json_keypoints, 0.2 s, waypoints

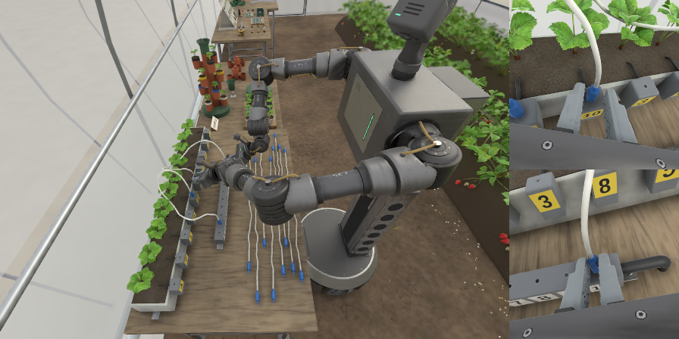R 617 -153 64, 81 -2 -58, -3 -100 0, 12. L 732 -14 127, 74 -36 -57, -44 -90 0, 23. Base. Camera 474 627 884, 1 -66 -75, -100 3 -4
{"right": {"points": [519.0, -151.0, 134.1, 617.0, -137.4, 64.3, 616.1, -169.5, 64.2]}, "left": {"points": [643.7, 29.7, 195.9, 722.7, -33.2, 127.5, 741.6, 5.6, 127.4]}, "base": [0.0, 0.0, 0.000]}

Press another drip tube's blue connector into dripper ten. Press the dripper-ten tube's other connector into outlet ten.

{"right": {"points": [521.3, -152.4, 121.4, 615.6, -144.6, 46.9, 615.1, -164.7, 46.9]}, "left": {"points": [647.6, 27.7, 194.0, 726.2, -34.7, 124.8, 745.2, 4.1, 124.8]}}
